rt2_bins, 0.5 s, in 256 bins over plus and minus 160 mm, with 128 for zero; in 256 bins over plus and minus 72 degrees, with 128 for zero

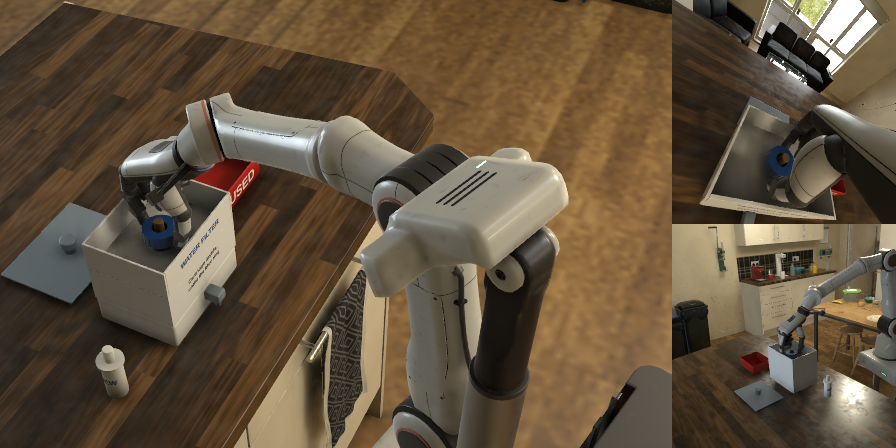R 643 -42 158, 0 1 -100, 100 0 0, 38, tips 21 25 177, 21 108 178, 9 62 105, -14 57 94, -30 56 85. Base. Camera -265 636 1279, 44 -55 -71, -78 -63 0

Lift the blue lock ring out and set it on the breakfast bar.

0 128 128 128 128 128 89 184 128 128 128 128 128 128 128 128 128 128 128 128 128 128 128 128 128 128
